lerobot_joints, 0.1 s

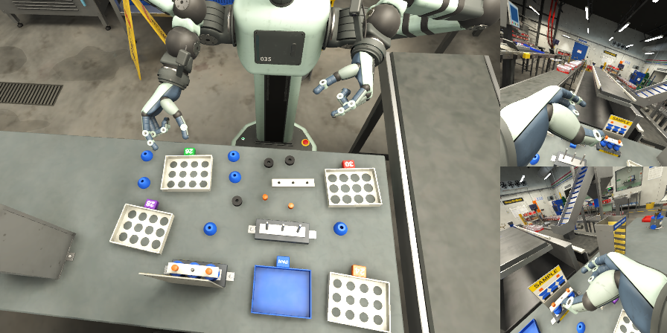R joints 160 36 55 121 73 12 76, 533 -209 1250, 78 40 -48, 41 -91 -11, 37, tips 13 4 105, 13 71 105, 5 37 63, -8 34 56. L joints 145 57 89 132 63 14 47, 460 107 1311, 48 -81 -33, -87 -48 -7, 35, tips 13 -6 105, 13 -71 105, 5 -37 62, -8 -34 56. Torso joints 731. Base. Camera 828 13 1771, -43 -8 -90, -10 99 -4
{"right_j1.pos": 159.9, "right_j2.pos": 36.3, "right_j3.pos": 55.0, "right_j4.pos": 120.5, "right_j5.pos": 73.2, "right_j6.pos": 11.8, "right_j7.pos": 75.6, "right_grip.pos": 46, "right_thumb_x.pos": 12.9, "right_thumb_y.pos": 4.3, "right_thumb_z.pos": 104.8, "right_index_x.pos": 12.8, "right_index_y.pos": 71.3, "right_index_z.pos": 105.4, "right_middle_x.pos": 5.3, "right_middle_y.pos": 36.6, "right_middle_z.pos": 62.8, "right_ring_x.pos": -8.1, "right_ring_y.pos": 33.9, "right_ring_z.pos": 55.6, "left_j1.pos": 144.7, "left_j2.pos": 56.8, "left_j3.pos": 89.1, "left_j4.pos": 131.8, "left_j5.pos": 62.6, "left_j6.pos": 14.5, "left_j7.pos": 46.9, "left_grip.pos": 43, "left_thumb_x.pos": 12.9, "left_thumb_y.pos": -6.4, "left_thumb_z.pos": 104.7, "left_index_x.pos": 12.8, "left_index_y.pos": -70.7, "left_index_z.pos": 105.4, "left_middle_x.pos": 5.3, "left_middle_y.pos": -36.6, "left_middle_z.pos": 62.5, "left_ring_x.pos": -8.0, "left_ring_y.pos": -33.6, "left_ring_z.pos": 55.6, "t1.pos": 730.7, "forward.pos": 0.0, "left.pos": 0.0, "turn_left.pos": 0.0}

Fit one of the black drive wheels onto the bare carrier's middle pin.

{"right_j1.pos": 154.6, "right_j2.pos": 36.1, "right_j3.pos": 54.6, "right_j4.pos": 125.0, "right_j5.pos": 70.7, "right_j6.pos": 15.7, "right_j7.pos": 72.5, "right_grip.pos": 34, "right_thumb_x.pos": 12.9, "right_thumb_y.pos": 13.3, "right_thumb_z.pos": 104.9, "right_index_x.pos": 13.8, "right_index_y.pos": 58.3, "right_index_z.pos": 104.4, "right_middle_x.pos": 5.3, "right_middle_y.pos": 36.6, "right_middle_z.pos": 60.8, "right_ring_x.pos": -8.1, "right_ring_y.pos": 33.9, "right_ring_z.pos": 53.6, "left_j1.pos": 140.1, "left_j2.pos": 62.0, "left_j3.pos": 87.3, "left_j4.pos": 136.9, "left_j5.pos": 56.3, "left_j6.pos": 14.0, "left_j7.pos": 35.8, "left_grip.pos": 44, "left_thumb_x.pos": 12.9, "left_thumb_y.pos": -7.4, "left_thumb_z.pos": 104.7, "left_index_x.pos": 11.8, "left_index_y.pos": -70.7, "left_index_z.pos": 105.4, "left_middle_x.pos": 4.3, "left_middle_y.pos": -36.6, "left_middle_z.pos": 62.5, "left_ring_x.pos": -8.0, "left_ring_y.pos": -33.6, "left_ring_z.pos": 55.7, "t1.pos": 731.7, "forward.pos": -0.2, "left.pos": -0.3, "turn_left.pos": 0.0}
